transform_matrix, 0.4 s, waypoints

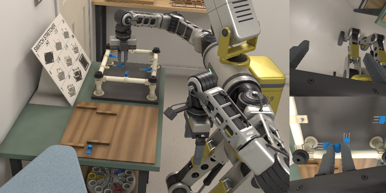R 400 -368 156, 0 0 -100, -100 -4 0, 14. L 239 295 223, 0 0 -100, 0 -100 0, 110. Base. Camera 508 1121 920, -12 -84 -53, -99 11 5
right matrix: 0.043 -0.999 0.000 0.400 -0.999 -0.043 0.000 -0.368 0.000 0.000 -1.000 0.156; gripper: 0.014
left matrix: 1.000 0.001 -0.001 0.239 0.001 -1.000 -0.001 0.295 -0.001 0.001 -1.000 0.223; gripper: 0.110
base: 0.000 0.000 0.000

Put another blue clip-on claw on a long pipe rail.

right matrix: 0.083 -0.997 0.002 0.295 -0.997 -0.083 0.001 -0.465 0.000 -0.002 -1.000 0.164; gripper: 0.000
left matrix: 1.000 0.001 0.000 0.239 0.001 -1.000 -0.001 0.295 0.000 0.001 -1.000 0.223
